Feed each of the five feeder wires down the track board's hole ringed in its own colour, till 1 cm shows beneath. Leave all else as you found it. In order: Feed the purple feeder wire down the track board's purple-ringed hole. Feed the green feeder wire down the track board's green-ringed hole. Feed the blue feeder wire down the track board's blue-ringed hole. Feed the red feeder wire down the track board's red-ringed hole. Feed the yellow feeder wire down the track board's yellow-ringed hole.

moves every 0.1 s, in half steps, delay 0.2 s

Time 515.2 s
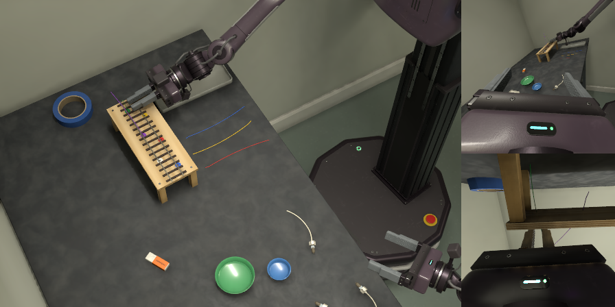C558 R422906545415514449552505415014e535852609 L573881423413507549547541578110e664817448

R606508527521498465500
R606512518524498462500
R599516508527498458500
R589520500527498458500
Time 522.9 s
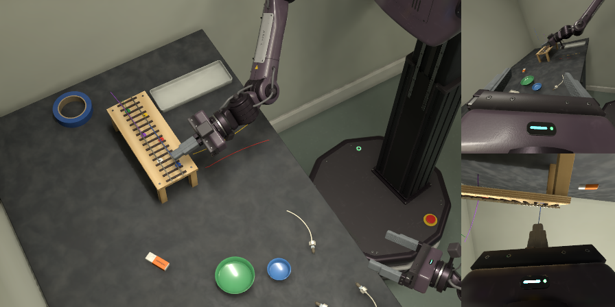C558 R452900498416522450554518418000e526847597 L573881423413507549547541578110e664817448

R499502503
R500504504
R502504504
hold
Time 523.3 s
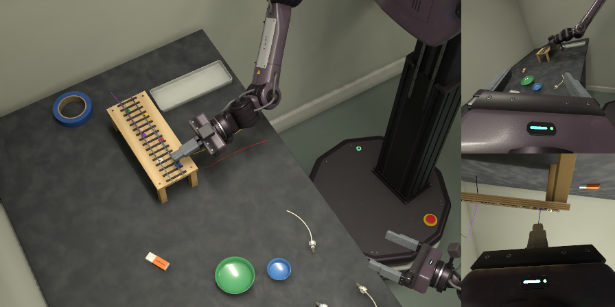C558 R452901498416519449554519418000e527847594 L573881423413507549547541578110e664817448

R502500504
hold
hold
hold
R503502505495500504500
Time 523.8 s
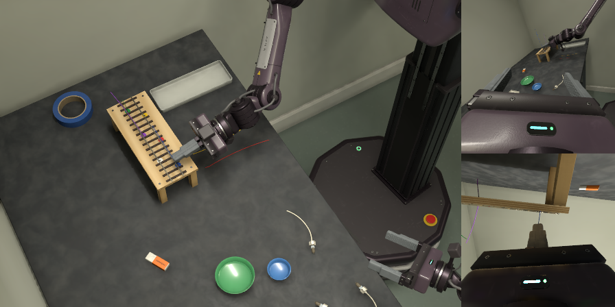C558 R452902498416519450554519418000e527848594 L573881423413507549547541578110e664817448

R505504506492500511500
R507508505493500512500
R504508505495500509500
R504510505498500505500
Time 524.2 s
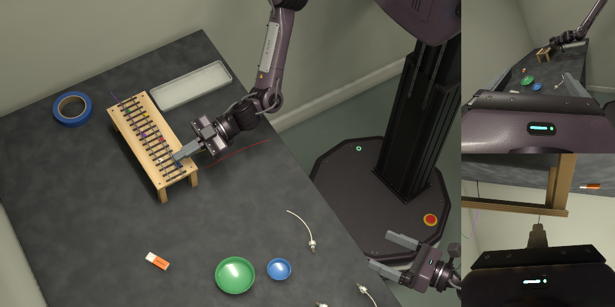C558 R453903498415513449553518417000e529849592 L573881423413507549547541578110e664817448

R504512505502500504500
R502510504
R500506504
hold
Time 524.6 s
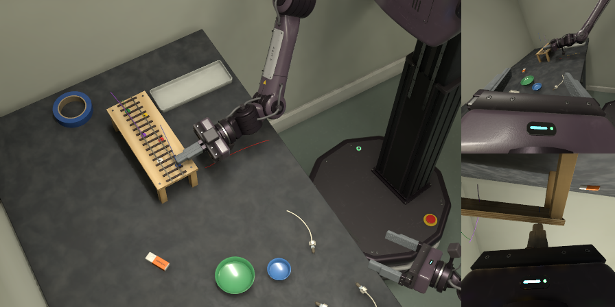C558 R454906498415509449552520417000e533850587 L573881423413507549547541578110e664817448

hold
hold
R501498502500500500514
hold
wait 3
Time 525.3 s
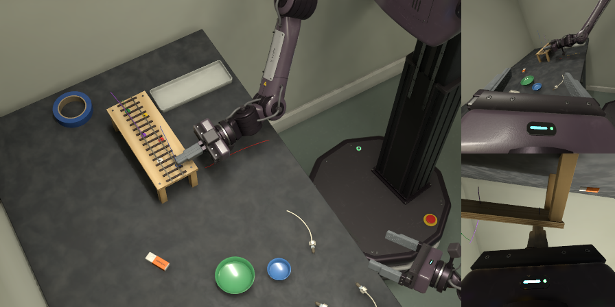C558 R454907498415510449552520417000e534850586 L573881423413507549547541578110e664817448

hold
R511498510502500499500
R528498522502500495500
R550500536505502487500
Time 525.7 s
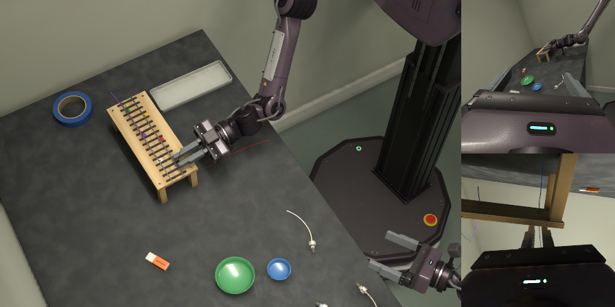C558 R454907498415510449552521417014e534850586 L573881423413507549547541578110e664817448

R567500548509506478500e484498583
R576504552512508470500e488492581
R577510549513508463500e493492574
R573512545515508457500e499492563
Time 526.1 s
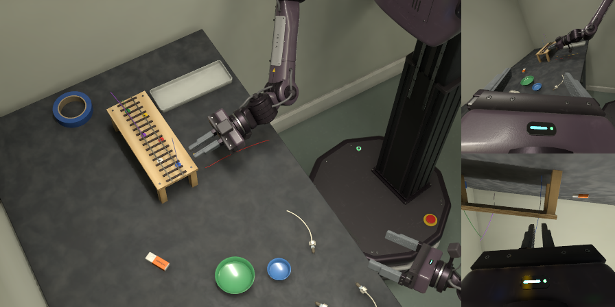C558 R466907506415524452552518417014e531850600 L573881423413507549547541578110e664817448

R565516538518510454500e502492550
R554518534518510454500
R545520529518510454500
R541522525518510454500
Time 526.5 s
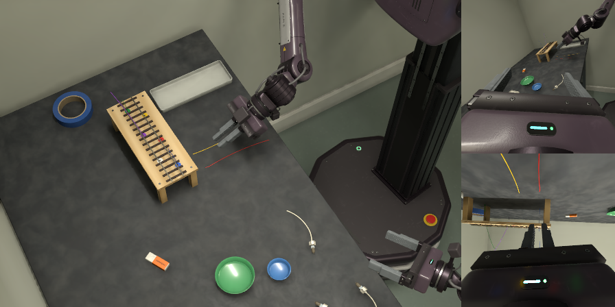C558 R482910515426555462551511415014e531848615 L573881423413507549547541578110e664817448

R537524522518510454500
R535526521518512454500
R532528520518512454500
R530532521518510454500
